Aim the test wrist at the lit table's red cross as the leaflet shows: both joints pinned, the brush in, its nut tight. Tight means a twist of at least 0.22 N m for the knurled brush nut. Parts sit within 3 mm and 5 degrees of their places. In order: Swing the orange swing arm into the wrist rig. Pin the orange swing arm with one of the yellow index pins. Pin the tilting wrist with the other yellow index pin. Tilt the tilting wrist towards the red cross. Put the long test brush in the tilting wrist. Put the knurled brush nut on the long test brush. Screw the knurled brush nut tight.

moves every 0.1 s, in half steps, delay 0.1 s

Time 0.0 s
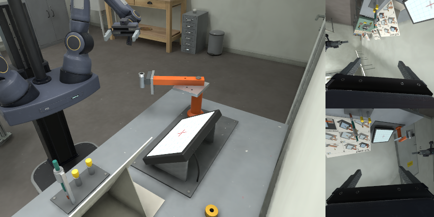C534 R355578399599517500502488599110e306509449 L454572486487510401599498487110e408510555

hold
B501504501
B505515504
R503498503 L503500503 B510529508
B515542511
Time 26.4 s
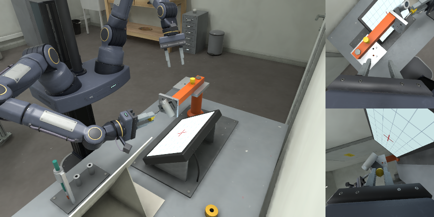C534 R490628427581508559483598511020e371589396 L515604491516592464401512489050e465513567

L525494574503478517500
L520496557503482514500
L515498544503486511500
L507498524503492506500
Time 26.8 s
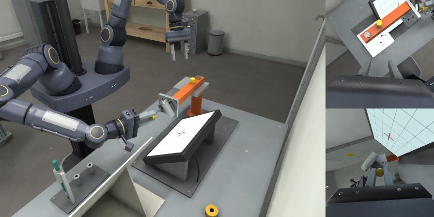C534 R491628428581507559483598511020e372591396 L520603504510594468403501474050e463513572

hold
L499498501
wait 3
L497500500
hold
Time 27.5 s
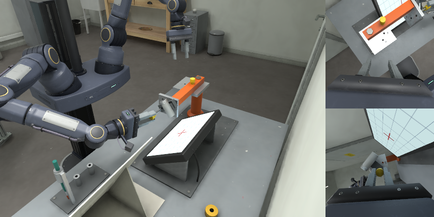C534 R491628428581507559483598511020e372590396 L520603506509595469404500472050e463513572

hold
hold
R503498506
R507500510
R508500511
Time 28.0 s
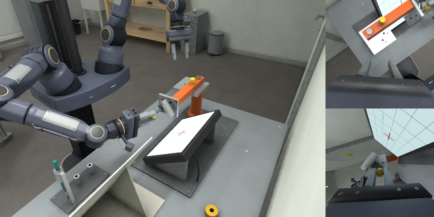C534 R491628428581507559483598511020e372590396 L520603506509595469404500472050e463513572

R506498511
R504498510
R503498508
R503498506
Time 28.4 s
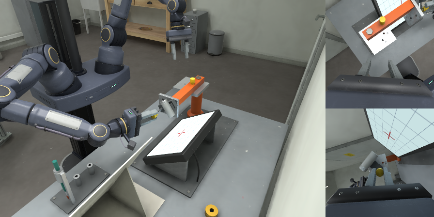C534 R493628430581507559483598511020e374591396 L520603506509595469404500472050e463513572

hold
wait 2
R499498501499500499500
hold
R504498510
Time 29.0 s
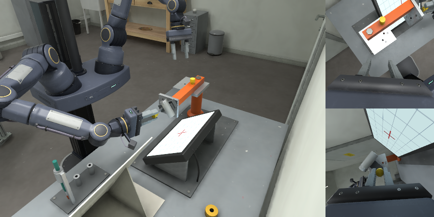C534 R493628431581507559483598511020e374591396 L520603506509595469404500472050e463513572

R511500520
R513500521 L499500501
R511498520
R511498520
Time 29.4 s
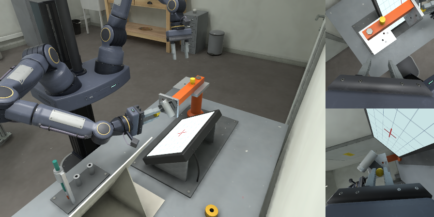C534 R495628433581507559484598511020e376592396 L520603506509595469404500472050e463513572

R513498524
R510498521
R507498516
R504498510
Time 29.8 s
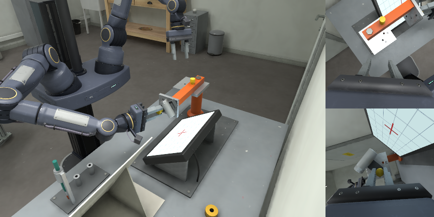C534 R497628437581507559484598510020e378593396 L520604506509595469404500472050e463513572

hold
hold
hold
R501498504500500500515
R501498504500500500512
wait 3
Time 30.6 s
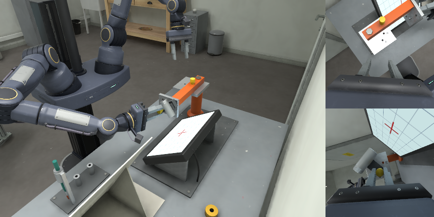C534 R498628438581507558484598510020e378594396 L520603506509595469404500472050e463513572

hold
hold
hold
R489498489
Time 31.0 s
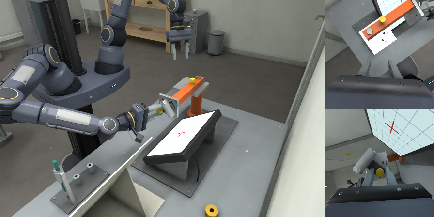C534 R498628439581507559484598510032e379594396 L520604506509595469404500472050e463513572

R475498466
R462498448494500506500
R452498440484502516500
R448496442477506523500
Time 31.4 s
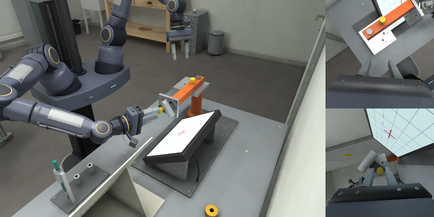C534 R493628431581511558481598508032e375590396 L520603506509595469404500472050e463513572

R445492442474508525500
R445490445472508525500
R445488448470506527500
R444488446472506528500
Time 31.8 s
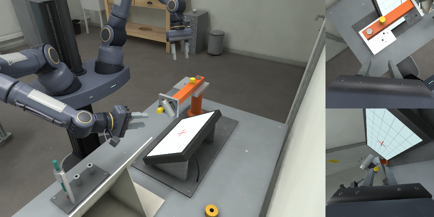C534 R481627418579536549464593491032e368569398 L520603506509595469404500472050e463513572

R444486446473506527500
R442486448473506527500
R441482449473508527500
R441482449473508527500
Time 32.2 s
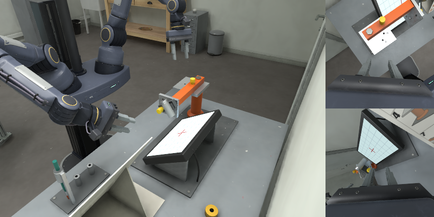C534 R470624407572559536446580476032e366549407 L520603506509595469404500472050e463513572

R441482449472506525500
R439482448472506525500
R439482448473508527500
R438480446472508528500
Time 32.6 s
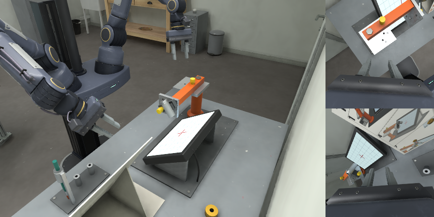C534 R457621395561577519431563465032e365534418 L520603506509595469404500472050e463513572

R438480446472506528500
R436478448473506527500
R436478448473508527500
R437478445472508528500
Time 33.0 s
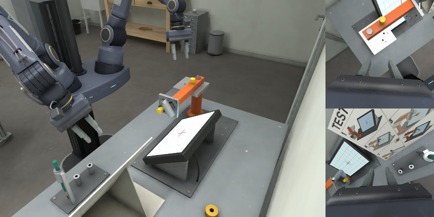C534 R444617384545589499419541458032e366525427 L520603506509595469404500472050e463513572

R438478446472508528500
R437480445472508525500
R435484446472506525500e500490517
R441496449476506524500e503498506
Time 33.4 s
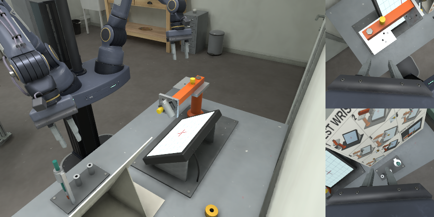C534 R431613372527594479411516458032e367520433 L520603506509595469404500472050e463513572

R451508456480506520500
R466518469489504511500
R482522484494500506500
R492518494
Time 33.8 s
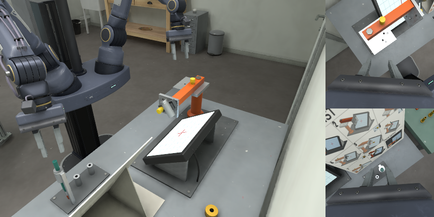C534 R422615364515593467409500459032e368520434 L520603506509595469404500472050e463513572

R497508500
hold
hold
R499518501
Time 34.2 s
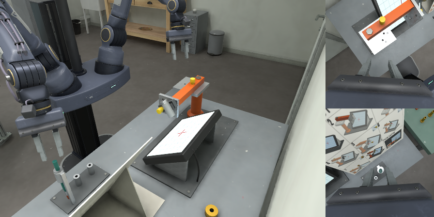C534 R422617363515593467409500459032e368521433 L520603506509595469404500472050e463513572

R499538501500502500500
R497546500
R497538500
R499528501
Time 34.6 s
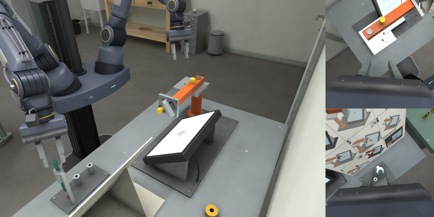C534 R422624363514593467408500460032e370523430 L520603506509595469404500472050e463513572

R497520503
R499510501
hold
hold
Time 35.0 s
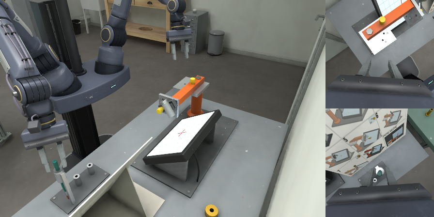C534 R422628363514593467408500460032e372524428 L520603506509595469404500472050e463513572

R499498501499500499467
hold
hold
hold
hold
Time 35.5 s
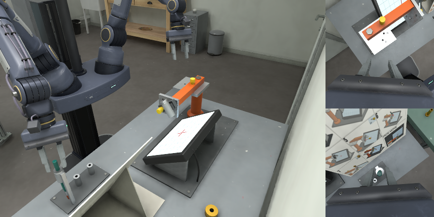C534 R422628363515593466408500460024e372524428 L520603506509595469404500472050e463513572

hold
R500494503
R500474503
R499450501
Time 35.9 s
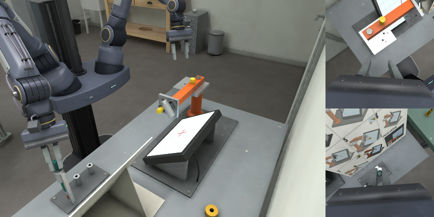C534 R422628363515593466408500460011e372524428 L520603506509595469404500472050e463513572

R499426501
R499410501
R499400501
R499402501
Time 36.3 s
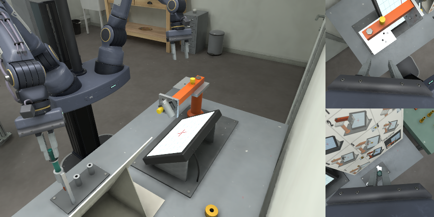C534 R422614363515593466409500460011e368520434 L520603506509595469404500472050e463513572

R499410501
R499420501
R499432501
R499444501
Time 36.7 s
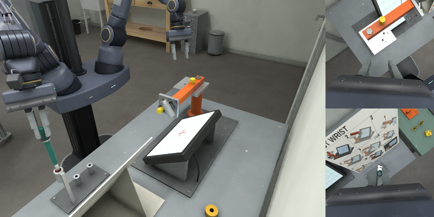C534 R422595363515593466408500460011e364517440 L520603506509595469404500472050e463513572

R499466501
hold
hold
hold
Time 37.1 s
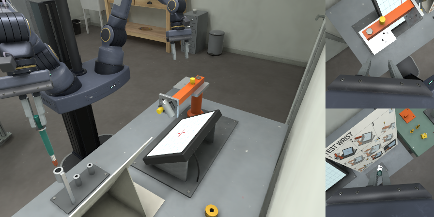C534 R422588363515593466409500460011e363516441 L520603506509595469404500472050e463513572

hold
hold
hold
R497498500
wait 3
R521496518497496497500
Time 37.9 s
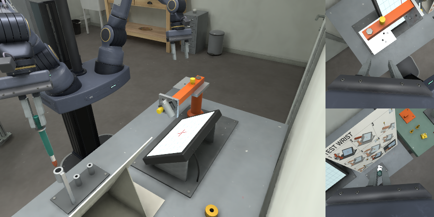C534 R421588363515593466408500460011e363516441 L520603506509595469404500472050e463513572

R545492537492490494500
R571486557487482493500
R582484565486478489500
R588484568486478489500
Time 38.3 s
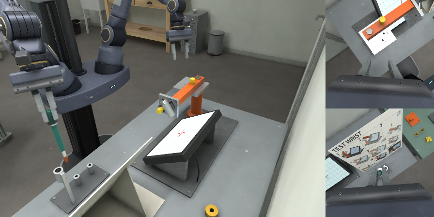C534 R430587369520591463412501453011e363515444 L520603506509595469404500472050e463513572

R590484571484478487500
R586484572483478489500
R583482578484478487500
R580482584486476489500
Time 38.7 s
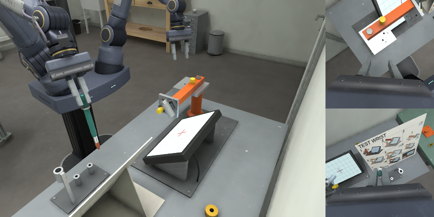C534 R448584383534584457420502440011e363513447 L520604506509595469404500472050e463513572

R572484586484478490500
R565484591483478489500
R559484599484476487500
R549484603484476487500
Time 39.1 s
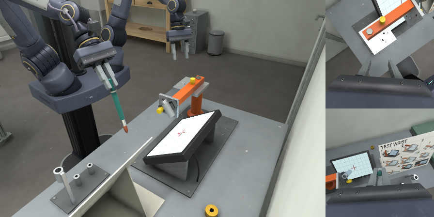C534 R464581401547576454431500428011e365512449 L520604506509595469404500472050e463513572

R541486606484478490500
R534486610484478490500
R527486609486478489500
R521488603486478489500
